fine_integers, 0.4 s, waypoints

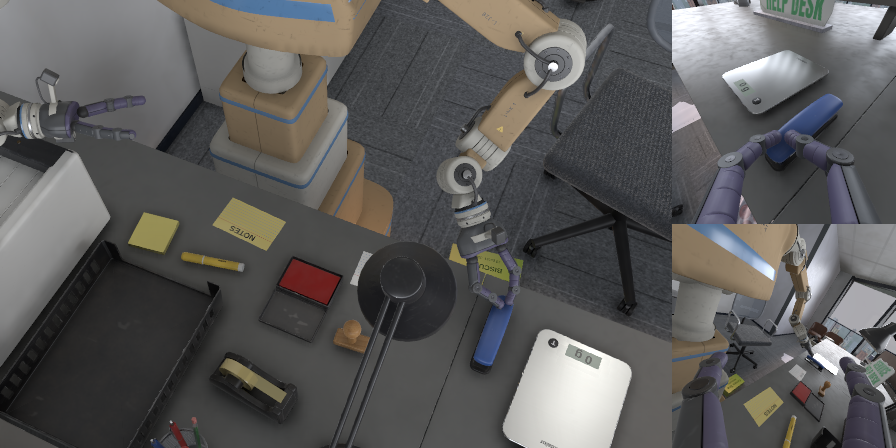R 348 -78 269, -51 86 -7, 76 48 43, 126, tips 0 -74 146, 0 74 147. L 306 611 56, 54 62 -57, 76 -65 1, 3, tips 0 9 145, 0 -10 147. Camera 925 574 1181, -48 -23 -85, -41 91 -1
34774,-7776,26918,-5137,-16889,-11142,12610,0,-7437,14613,0,7361,14675,30554,61132,5600,-22587,-10510,-11925,266,0,878,14488,0,-1048,14687

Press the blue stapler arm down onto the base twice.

34837,-7525,26940,-5143,-16904,-11135,12610,0,-7436,14613,0,7360,14675,30695,61123,7181,-22761,-10388,-11595,1167,0,1696,14863,0,-1064,14702
